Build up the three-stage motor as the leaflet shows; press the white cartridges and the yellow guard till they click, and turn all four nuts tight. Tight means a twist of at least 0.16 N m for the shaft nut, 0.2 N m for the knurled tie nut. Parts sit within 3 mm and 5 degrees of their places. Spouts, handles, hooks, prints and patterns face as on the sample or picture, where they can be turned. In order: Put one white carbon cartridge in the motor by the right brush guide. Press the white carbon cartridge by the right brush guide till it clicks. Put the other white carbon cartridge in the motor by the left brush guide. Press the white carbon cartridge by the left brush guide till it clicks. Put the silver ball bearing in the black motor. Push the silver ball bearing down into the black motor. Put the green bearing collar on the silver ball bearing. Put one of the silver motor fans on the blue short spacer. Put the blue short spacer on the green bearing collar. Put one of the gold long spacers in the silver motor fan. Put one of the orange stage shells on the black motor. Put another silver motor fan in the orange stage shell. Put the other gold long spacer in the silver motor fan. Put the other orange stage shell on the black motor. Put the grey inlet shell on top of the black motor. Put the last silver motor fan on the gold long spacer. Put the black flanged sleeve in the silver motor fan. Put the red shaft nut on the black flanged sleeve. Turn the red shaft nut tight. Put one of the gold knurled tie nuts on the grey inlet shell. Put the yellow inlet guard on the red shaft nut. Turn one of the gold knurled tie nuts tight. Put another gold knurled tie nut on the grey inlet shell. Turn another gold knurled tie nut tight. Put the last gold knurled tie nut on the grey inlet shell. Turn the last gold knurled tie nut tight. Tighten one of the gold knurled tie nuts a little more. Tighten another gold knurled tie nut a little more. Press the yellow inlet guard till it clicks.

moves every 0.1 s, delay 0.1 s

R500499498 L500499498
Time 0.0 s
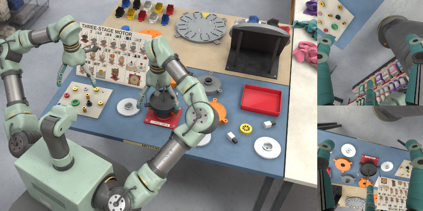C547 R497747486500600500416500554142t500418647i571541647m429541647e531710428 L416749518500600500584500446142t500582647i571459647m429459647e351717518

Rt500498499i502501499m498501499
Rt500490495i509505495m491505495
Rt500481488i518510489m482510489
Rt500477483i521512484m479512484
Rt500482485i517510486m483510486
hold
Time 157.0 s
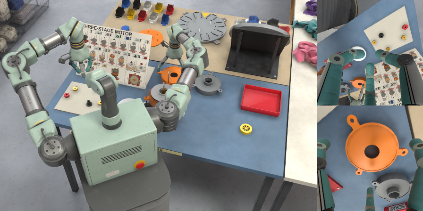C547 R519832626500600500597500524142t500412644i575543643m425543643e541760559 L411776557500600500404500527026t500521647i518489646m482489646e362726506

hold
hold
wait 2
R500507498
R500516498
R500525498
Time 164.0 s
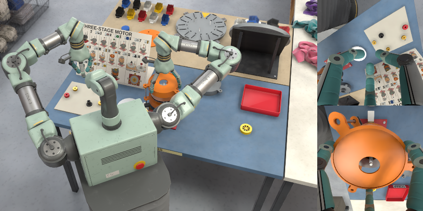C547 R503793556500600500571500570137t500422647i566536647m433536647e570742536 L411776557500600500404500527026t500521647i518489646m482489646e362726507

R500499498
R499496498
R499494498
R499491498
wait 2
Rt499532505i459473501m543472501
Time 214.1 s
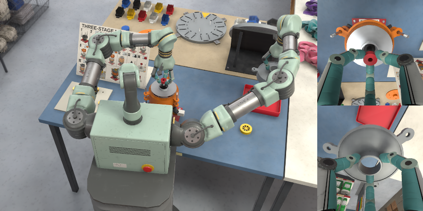C547 R627767549500600500591500458043t500470645i525514645m474515645e608727483 L503788556497600497403496475022t500520646i517491645m485491645e435738554

hold
L499498500495500500500m516511491
L500498501491500501500
L500499501490500501500
hold
hold
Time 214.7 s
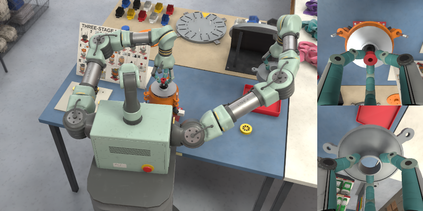C547 R627767549500600500591500458043t500470645i525514645m474515645e608727483 L503788556496599490403494475022t500520646i516491645m484492646e436738554

hold
hold
L499501499
L499504499
L499508499
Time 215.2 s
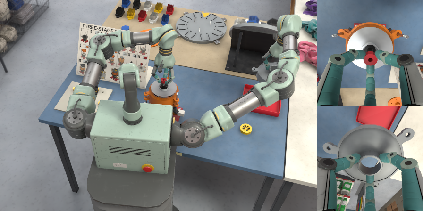C547 R627767549500600500591500458043t500470645i525514645m474515645e608727483 L503789556496599487403493475022t500520646i516491645m484492646e436739554

L499509499
hold
hold
L498505499
L499505499500500500500
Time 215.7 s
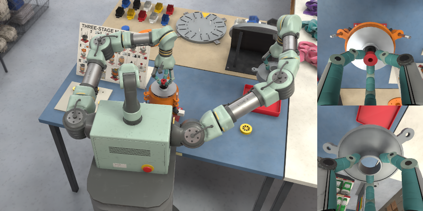C547 R627767549500600500591500458043t500470645i525514645m474515645e608727484 L503790556496599488403493475021t500520646i516491645m484492645e436740554

hold
hold
L498501499
L498497499
L498494498
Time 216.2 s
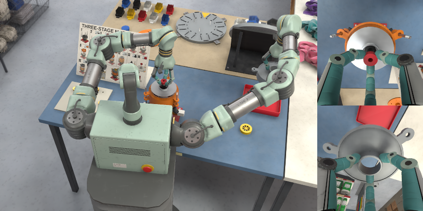C547 R627767549500600500591500458043t500470645i525514645m474515645e607727484 L503790556496599488403493475021t500520646i517491645m484492645e436740554

L498492498
L498492498
hold
hold
Li485512491
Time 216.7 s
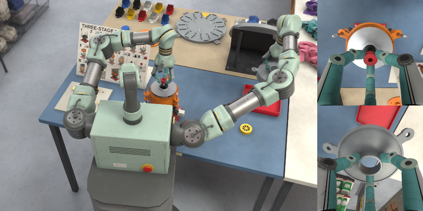C547 R627767549500600500591500458043t500470645i525514645m474515645e608727483 L503788556496599488403493475022t500520646i516491645m484492646e436738554

Rt499536480i464478473m542470462
hold
L499500499
L500504499
L500507500
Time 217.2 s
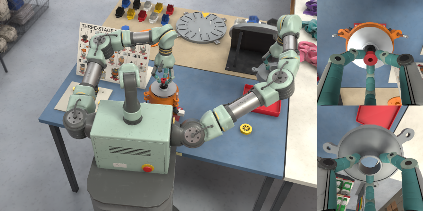C547 R627767549500600500591500458043t500470645i525514645m474514645e608727483 L503789556496599488403493475022t500520646i517491645m484492646e436739554

L499510500
L499509500
hold
hold
Li483510491m515509492
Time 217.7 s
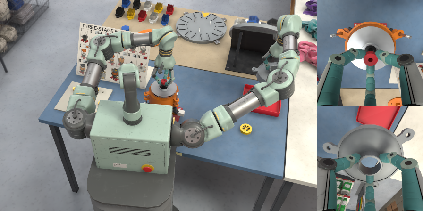C547 R627767549500600500591500458043t500470645i525514645m474514645e608727483 L504790556496599488403493475021t500520646i517492645m485492645e436740554

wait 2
L499501499
L499497499
L499494499
L499492499
hold
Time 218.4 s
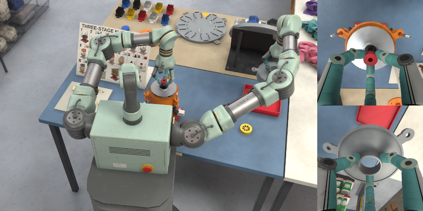C547 R627767549500600500591500458043t500470645i525514645m474514645e607727484 L504790556496599488403493475022t500520646i517492645m484492645e436740554

hold
hold
hold
hold
L498502499
L498505499
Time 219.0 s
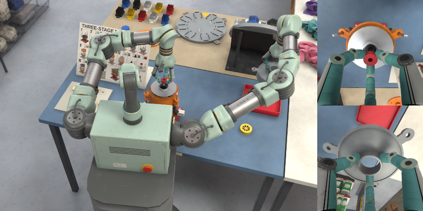C547 R627767549500600500591500458043t500470645i525514645m474514645e608727483 L504789556496599488403493475022t500520646i517491645m484492645e436739554

L497508499
L498509499
Rt499536480m543471462 L498507499
Rt499536480
Rt499536480
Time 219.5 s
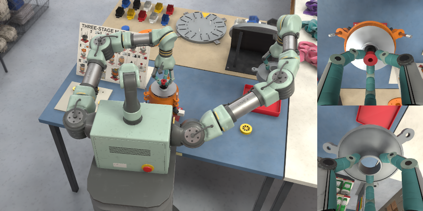C547 R627767549500600500591500458043t500470645i525514645m474514645e608727483 L504792556496599488403493475022t500520646i517491645m484492646e436741554

Rt499536480
Rt499536480
Rt499536480
Rt499536480 L498498498500512498500t500480489i479514486m522512486
Rt499536480 L498498498499534496500t500479488i478515485m524513485
Rt499536480 L498498497499556493500
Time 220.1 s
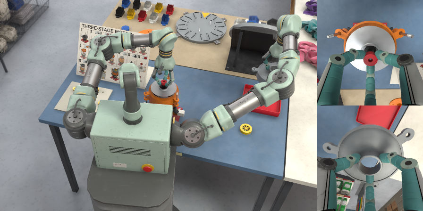C547 R627767549500600500591500458043t500470645i525514645m474514645e608727483 L504792556496599488402494480021t500519645i516491645m484492646e436741554

Rt499536480 L498498497499569492500i477515485
Rt499536480 L497498497499573492500
Rt499536480 L497498498499574492500
Rt499536480 L498498498499574492500
Rt499536480 L498498498499574492500
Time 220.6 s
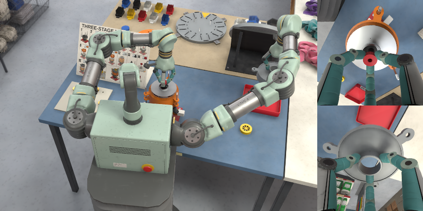C547 R627767549500600500591500458043t500470645i525514645m474514645e608727483 L503792556497599490426504568021t500519645i516491645m484491646e435737553

Rt499536480 L498498498499574493500
Rt499536480 L498499498499575493500
Rt499536480 L498499498499575494500
Rt499536480 L498499498500575494500e501498499
Rt499536480 L498498498500574494500
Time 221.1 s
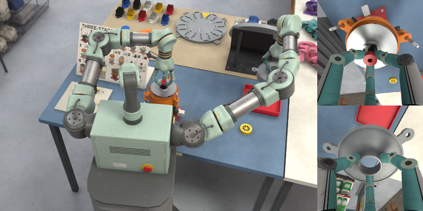C547 R627767549500600500591500458043t500470645i525514645m474514645e608727483 L503792556497600492521508597021t500519645i516491645m484492646e435733552

Rt499536480 L498498498500574494500
Rt499536480 L498498499500574494500
Rt499536480 L498498499500575495500
Rt499536480 L498498499500575495500
Rt499536480 L498498499500575496500
